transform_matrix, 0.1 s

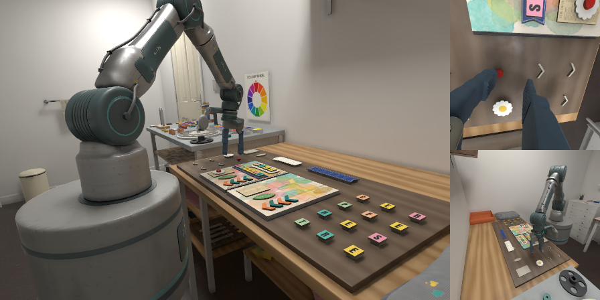R 376 435 61, -16 -2 -99, -99 -2 16, 52. Camera 186 -606 319, 17 96 -23, 98 -19 -7
matrix: 0.025 -0.986 -0.163 0.376 -1.000 -0.022 -0.020 0.435 0.016 0.163 -0.986 0.061; gripper: 0.052

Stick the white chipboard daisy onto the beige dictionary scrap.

matrix: 0.169 -0.972 -0.164 0.376 -0.986 -0.166 -0.030 0.485 0.002 0.167 -0.986 0.056
